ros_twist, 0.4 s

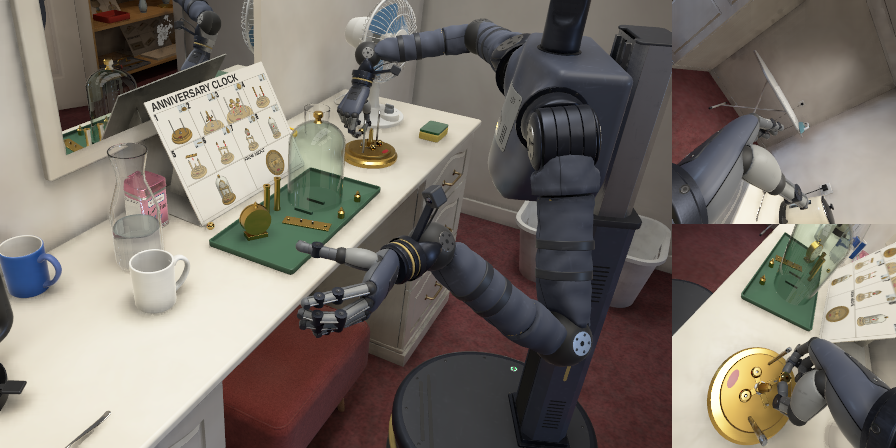R 420 -463 70, -21 -10 -97, 50 84 -20, 4, tips 18 33 106, 18 60 108, 6 44 64, -10 42 58, -22 41 53. L 447 561 290, 97 20 12, 19 -98 10, 96, tips 15 12 123, 21 -106 124, 4 -106 125, -13 -107 122, -28 -104 102. Camera 373 1229 762, 5 -86 -51, -99 -9 5

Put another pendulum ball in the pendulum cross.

right_twist: {linear: {x: -0.005, y: -0.003, z: -0.050}, angular: {x: 0.00, y: 0.00, z: 0.00}}
right_gripper: {position: 0.000}
right_thumb: {thumb_x: 0.000, thumb_y: 0.000, thumb_z: 0.000}
right_index: {index_x: 0.000, index_y: 0.000, index_z: 0.000}
right_middle: {middle_x: 0.000, middle_y: 0.000, middle_z: 0.000}
right_ring: {ring_x: 0.000, ring_y: 0.000, ring_z: 0.000}
right_little: {little_x: 0.000, little_y: 0.000, little_z: 0.000}
left_twist: {linear: {x: 0.000, y: 0.000, z: 0.000}, angular: {x: 0.00, y: 0.00, z: 0.00}}
left_gripper: {position: 0.096}
left_thumb: {thumb_x: 0.000, thumb_y: 0.000, thumb_z: 0.000}
left_index: {index_x: 0.000, index_y: 0.000, index_z: 0.000}
left_middle: {middle_x: 0.000, middle_y: 0.000, middle_z: 0.000}
left_ring: {ring_x: 0.000, ring_y: 0.000, ring_z: 0.000}
left_little: {little_x: 0.000, little_y: 0.000, little_z: 0.000}
